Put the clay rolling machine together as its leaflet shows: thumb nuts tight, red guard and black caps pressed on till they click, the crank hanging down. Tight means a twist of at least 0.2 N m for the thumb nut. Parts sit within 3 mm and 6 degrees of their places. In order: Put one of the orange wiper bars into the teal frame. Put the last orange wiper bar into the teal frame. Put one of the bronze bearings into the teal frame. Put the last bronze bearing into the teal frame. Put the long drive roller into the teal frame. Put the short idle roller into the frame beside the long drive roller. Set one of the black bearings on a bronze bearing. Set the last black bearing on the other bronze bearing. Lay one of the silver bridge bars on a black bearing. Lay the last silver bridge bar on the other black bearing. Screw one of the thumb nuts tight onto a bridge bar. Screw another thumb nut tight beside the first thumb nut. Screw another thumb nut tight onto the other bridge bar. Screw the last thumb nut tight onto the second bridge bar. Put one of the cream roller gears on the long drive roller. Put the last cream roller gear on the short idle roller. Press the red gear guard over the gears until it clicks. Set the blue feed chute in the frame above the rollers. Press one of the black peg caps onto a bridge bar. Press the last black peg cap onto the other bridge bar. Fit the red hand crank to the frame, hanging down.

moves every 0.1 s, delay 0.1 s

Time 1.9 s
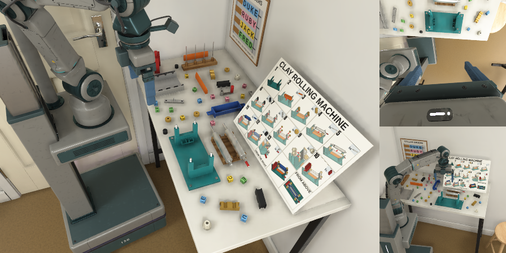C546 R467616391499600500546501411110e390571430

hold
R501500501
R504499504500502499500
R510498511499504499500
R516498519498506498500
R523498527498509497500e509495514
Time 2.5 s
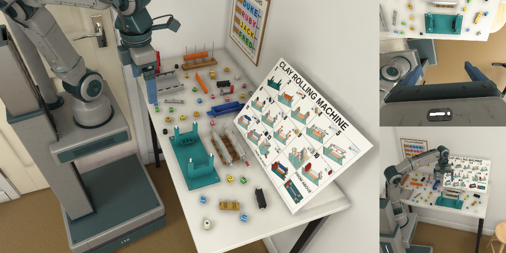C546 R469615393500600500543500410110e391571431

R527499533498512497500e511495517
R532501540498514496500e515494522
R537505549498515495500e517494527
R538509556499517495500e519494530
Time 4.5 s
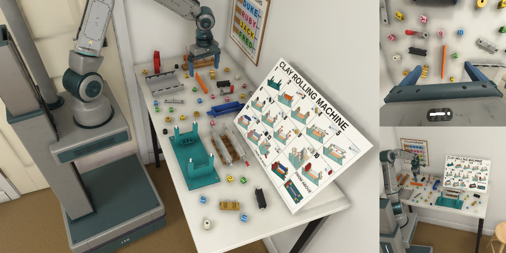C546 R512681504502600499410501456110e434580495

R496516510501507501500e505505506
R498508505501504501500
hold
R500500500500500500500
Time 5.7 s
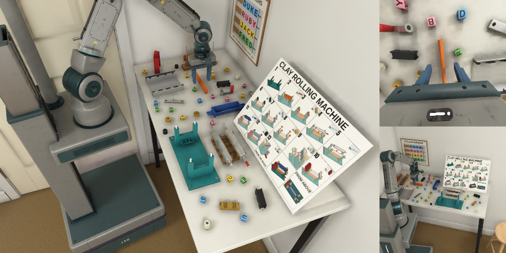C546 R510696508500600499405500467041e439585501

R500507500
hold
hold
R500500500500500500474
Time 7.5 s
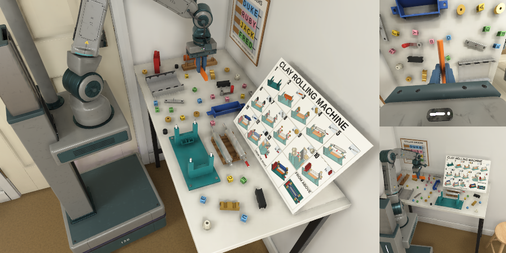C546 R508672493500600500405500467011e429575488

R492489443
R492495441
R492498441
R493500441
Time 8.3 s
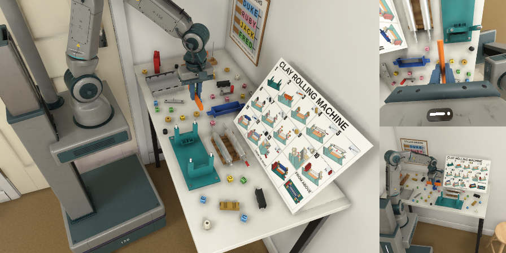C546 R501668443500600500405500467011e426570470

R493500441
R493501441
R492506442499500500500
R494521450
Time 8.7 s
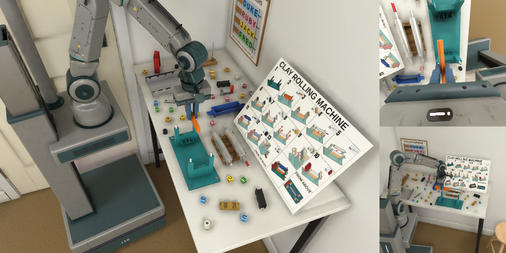C546 R498668417500600500405500467011e432572465

R495535461
R497539475
R498535487499500499500
R499527495
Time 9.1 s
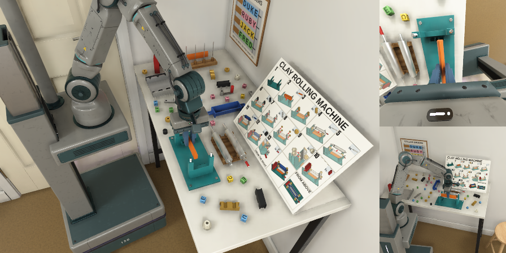C546 R496682402500600500405500467011e445577459

R500519499e512507500
R500510500
hold
R500500500
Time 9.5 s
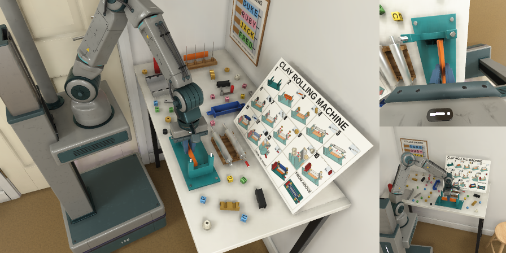C546 R496689402500600499406500467011e450580458

hold
hold
R500501501
R500503501
R501505501500501501500
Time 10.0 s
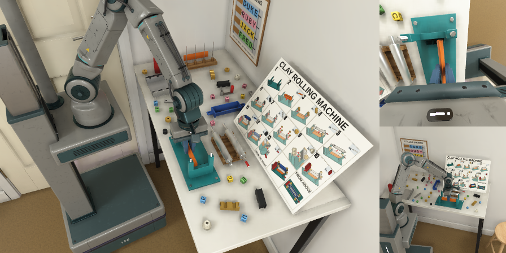C546 R496690402500600499406500467011e450581458

R501505501
R500504501500500500500
R499504500
R500505500
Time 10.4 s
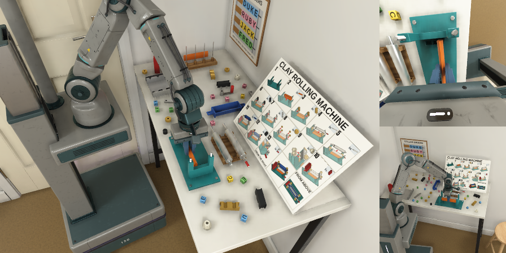C546 R496691402500600498405500468011e451581459

R500506500
R500507500
R500507500
R500500500500500500500
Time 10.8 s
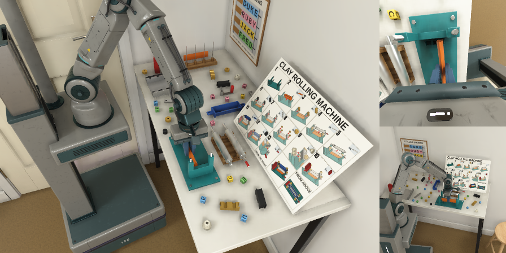C546 R496692402500600498405500468011e452582458

hold
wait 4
R500501500501500500500
R500502500
R500504500
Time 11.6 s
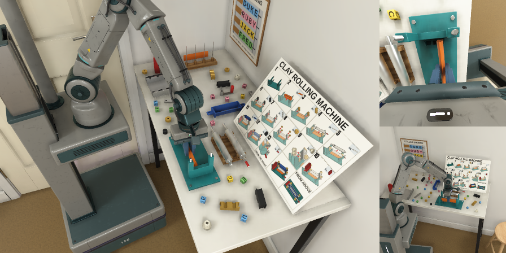C546 R496692402500600498405500468011e451582458

R500505500
R500506500
R500507500
hold
R500500500
hold
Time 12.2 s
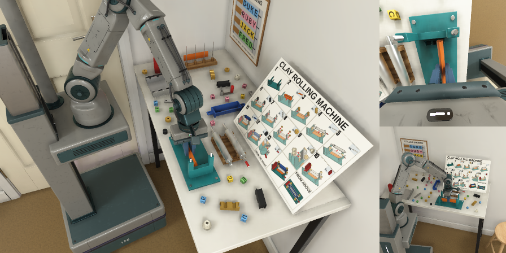C546 R496692402501600498405500468011e452582458

hold
R500501500
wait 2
R500502500
R500503500
hold
R501503501
R501503500
hold
R500503499
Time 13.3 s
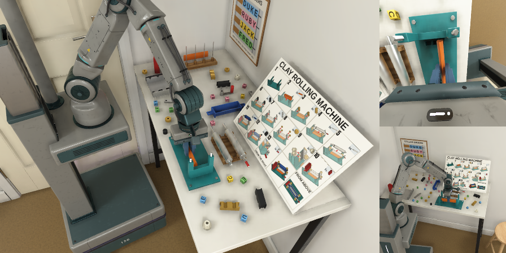C546 R496692402500600498405500468011e452582458

hold
hold
R499503500
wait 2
R499503501
hold
R500503502
hold
R501503501
hold
R500503500
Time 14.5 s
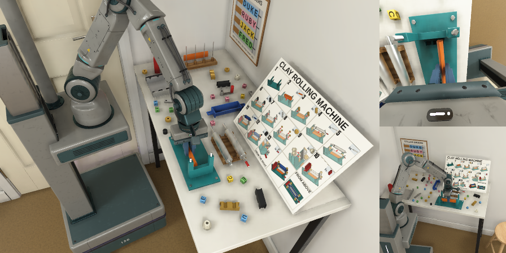C546 R496692402501600498405500468011e451582458

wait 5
R502503501
R502503500
hold
R501503499
R501503498
R500503498
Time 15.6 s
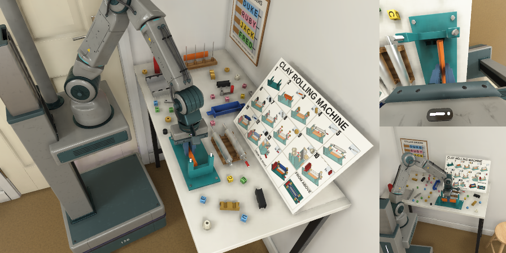C546 R496692402500600498405500468011e452582458

R499503499
hold
R498503500
R498503501
R498503502
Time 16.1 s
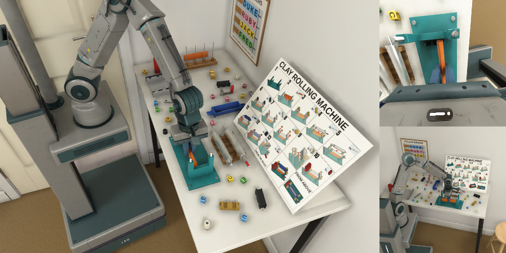C546 R496692402501600498405500467011e451582458

hold
R499503502
R499503502
R500503503
R501503502
hold
R502503501
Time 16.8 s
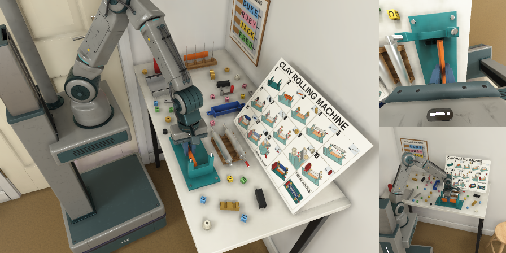C546 R496692402500600498405500468011e451582458

R502503500
R501503500
R500503499501500500500
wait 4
R502503500
R503503501
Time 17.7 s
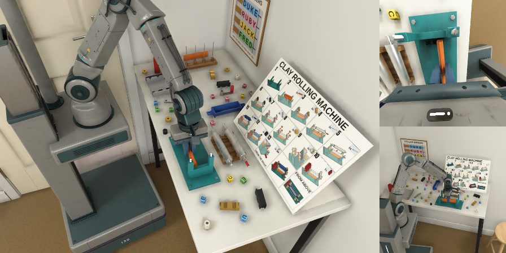C546 R496692402500600498405500468011e451582458

R503503500
R503503499
R502503498
R501503498
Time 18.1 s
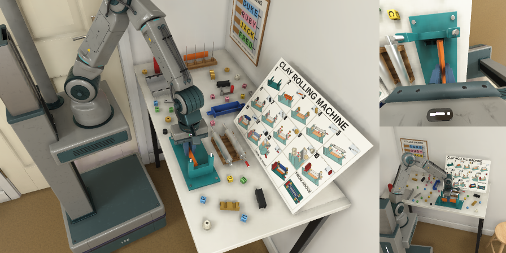C546 R496692402500600498405499467011e452582458

R499503498
hold
R498503499
R497503500
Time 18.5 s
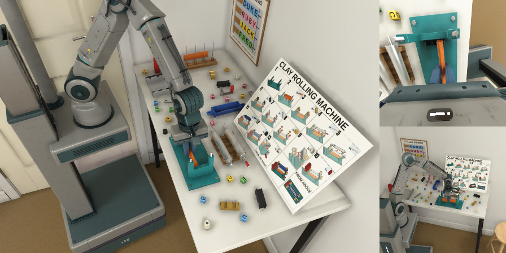C546 R497692402501600499405500467011e452582458

R497503501
R497503502
R498503503
hold
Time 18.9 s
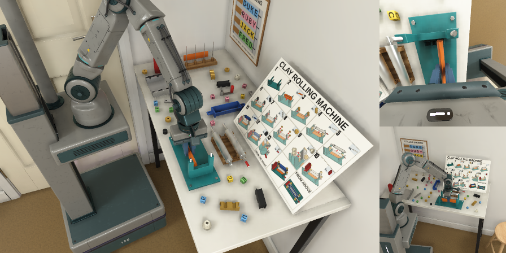C546 R496692402501600499405500468011e451581458

R500503503
hold
R502503502
hold
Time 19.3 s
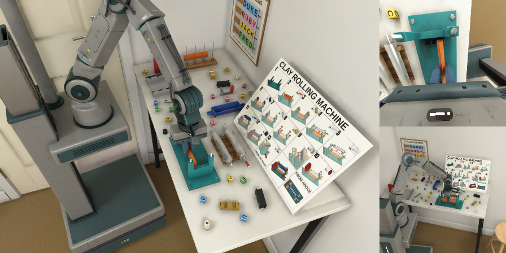C546 R496692402500600499405500468011e451582458

R503502500
R502502499
R501502499
R500502498
hold
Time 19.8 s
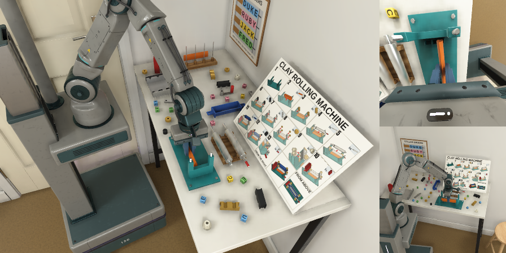C546 R496693402500600500405500468011e452582458

hold
R500502499499500500500
R501501500501500501500
R501501501502500501500
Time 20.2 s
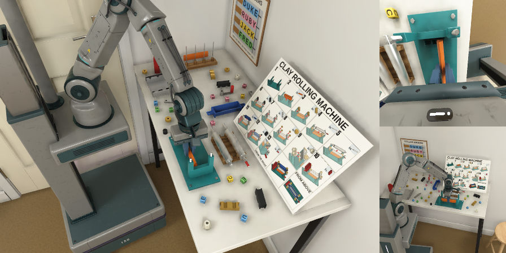C546 R496693402499600501405500468011e452582457

R501501501502500500500
R500501500502500500500
R500501500502500501500
R500501500502500501500
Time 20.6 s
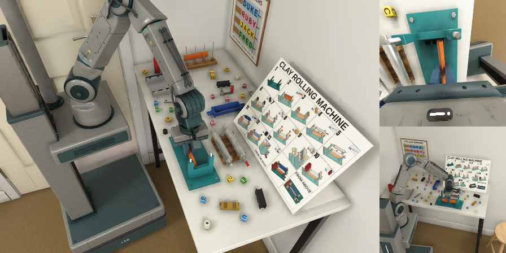C546 R496693402498600504405500468011e453583456

R500501500502500500500
R500501500502500500500
R500502500
hold
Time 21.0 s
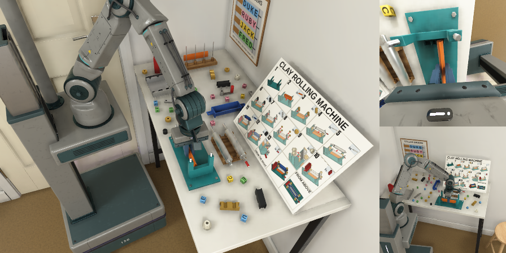C546 R496693402498600506405500468011e454583455

hold
R500500500500500500500
hold
hold
hold
R500500500500500500515
R500500500500500500506
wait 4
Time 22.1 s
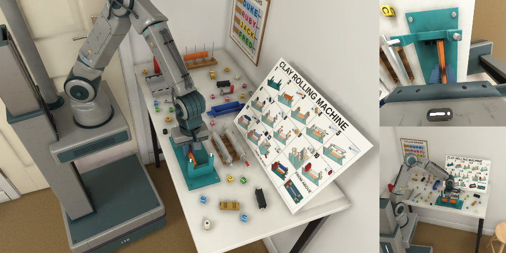C546 R496693402498600506405500468017e454583455

R500496500
R501487499
R501481499
R500481499
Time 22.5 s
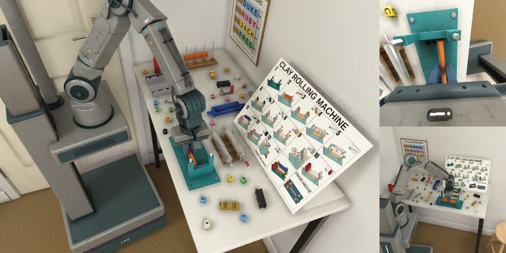C546 R497691402498600506405500468017e452582455

R500486500
hold
hold
hold
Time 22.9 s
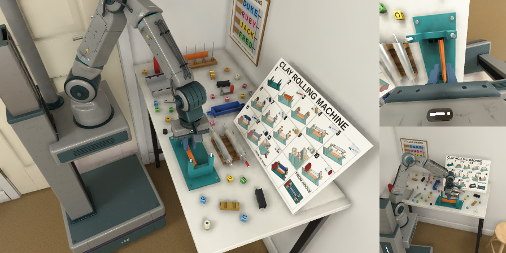C546 R497685402498600506405500468017e449580456

R500488504500498500520
R500475509500494500500
R500460514500490499500
R501452519500487499500
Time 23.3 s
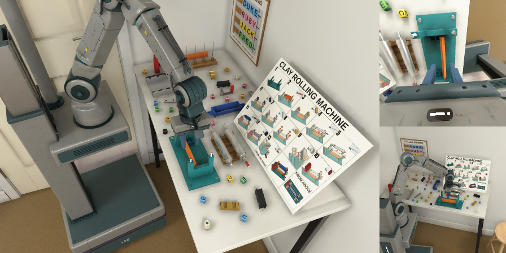C546 R497680404498600506407500464037e446578457

R502452529500485499500
R502460540500483499500
R503471549500483500500
R503481555500485500500
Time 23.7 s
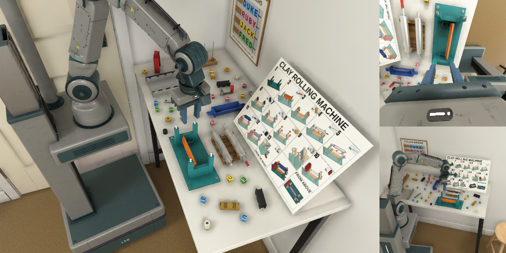C546 R497661416499600505417502444037e431571460

R503490558500487500500
R503495559500489499500
R503498559500489499500
R503500559500487500500
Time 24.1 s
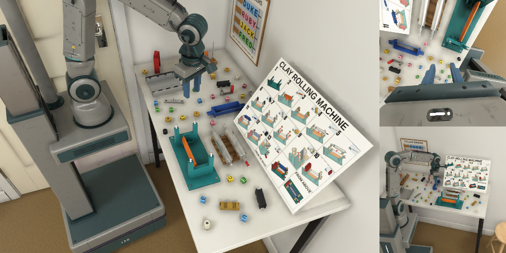C546 R498655440499600504430502429037e420568463

R503500559500487500500
R503500559500487500500
R503500559500487499500
R504500560500487499500
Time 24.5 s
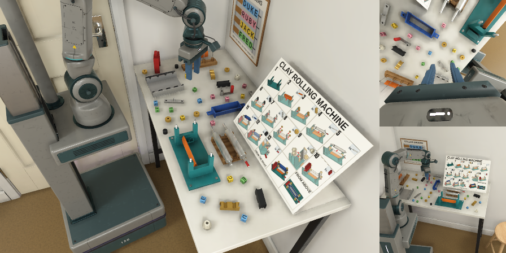C546 R500655465498600503445501417037e417568466

R504500560501487499500
R503500559501487500500
R503500559500487500500
R503500559500487499500
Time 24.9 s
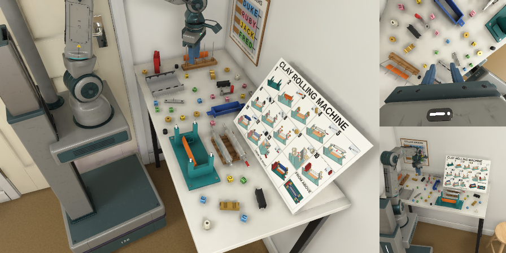C546 R501655491499600502462502408037e420569472

R503500559500487499500
R503499559500487500500
R504500560500487500500
R504501560500487499500
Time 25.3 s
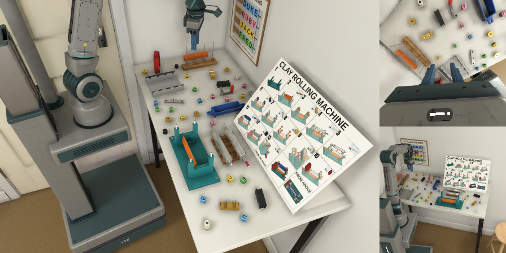C546 R502655516499600501481501402037e425572482

R503502559500486499500e514515532
R503505558500486500500
R503517554500486500500
R503529546500486499500
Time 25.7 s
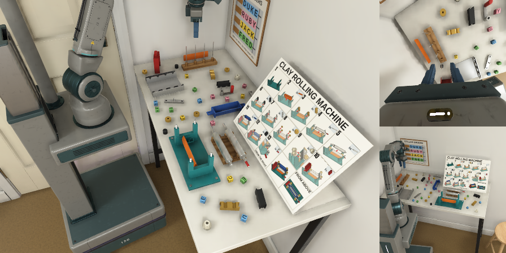C546 R504656542499600500501500400037e432579495

R502532531500488499500
R501529518500491499500
R501527511501493500500
R501526511501493500500
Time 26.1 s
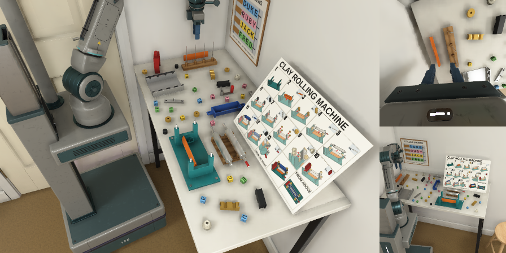C546 R504668557500600499519499402037e438586505

R501525509500494500500
R500523508500495500500
R500522507500495499500
R501522506500495499500
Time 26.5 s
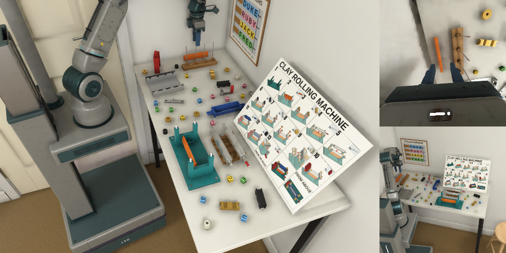C546 R505679561499600500528500404037e441591509

R500520504500497500500
R500516502
R500509501
hold
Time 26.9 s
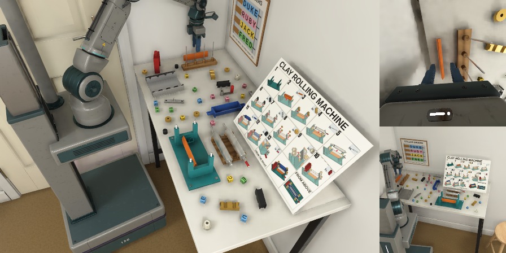C546 R505688563500600499532499405037e443594512

hold
R500508499
R500517499500499500500
R500522499
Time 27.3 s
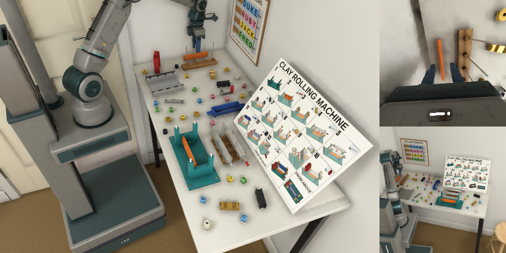C546 R505689563500600500532500405037e443594512

R500521499
R500517499
R501513500
R500507500
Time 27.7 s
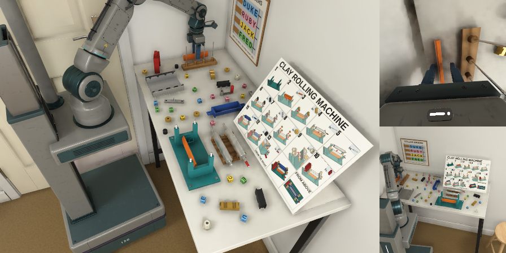C546 R505698563500600499533500406037e445597514

R500503500
hold
hold
R500500500500500500463
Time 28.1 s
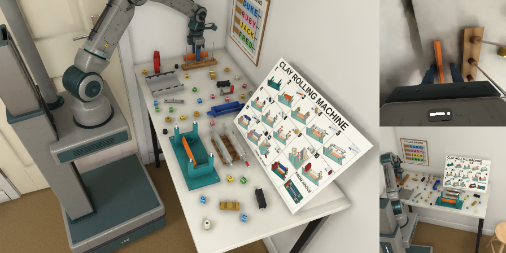C546 R505700563500600499533500406037e446598514

hold
hold
hold
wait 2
R500490499
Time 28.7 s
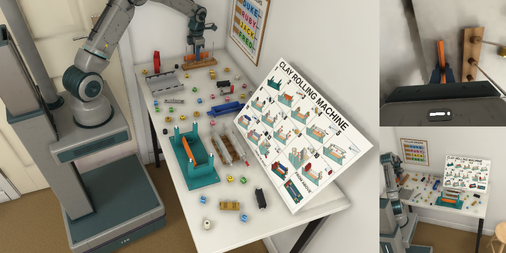C546 R505700563500600499533500406011e446598514

R500481499
R499476497500502500500
R497477496500504500500
R497476495500505500500
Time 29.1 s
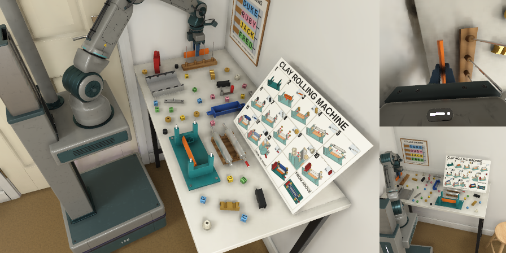C546 R505694562500600499532500405011e444596513

R496474495500506500500
R495462492500508500500
R492448488500511500500
R491441483500514500500
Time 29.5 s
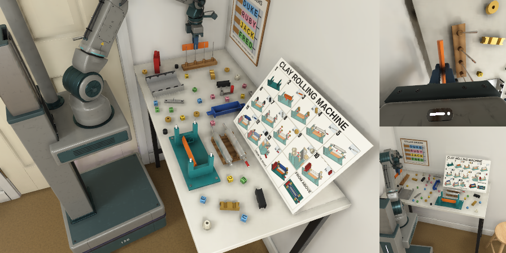C546 R503681560500600500523500403011e439590508

R492444479500516501500
R493456466499518501500
R493469453499518501500
R494483443500515500500
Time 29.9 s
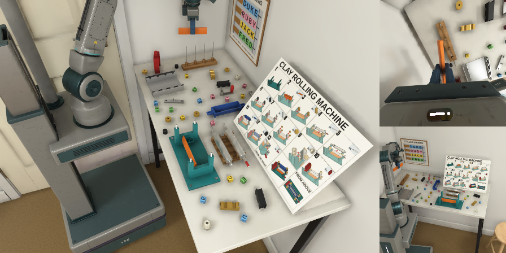C546 R500659550500600500499500400011e431580498

R496493440500513500500
R497500439500512500500
R498503439499512500500
R497504438499513500500
